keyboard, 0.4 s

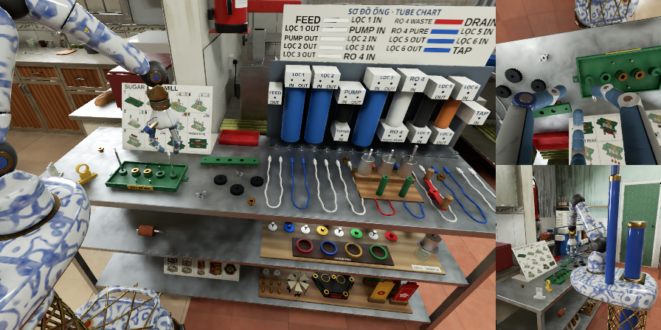R -268 474 746, 2 100 1, -72 0 70, 43, tips 0 -30 147, 26 15 147, -26 15 147. Base. Camera 649, 0 59 80, 100 0 0

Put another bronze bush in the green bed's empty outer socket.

> d111 f2 s42 e8
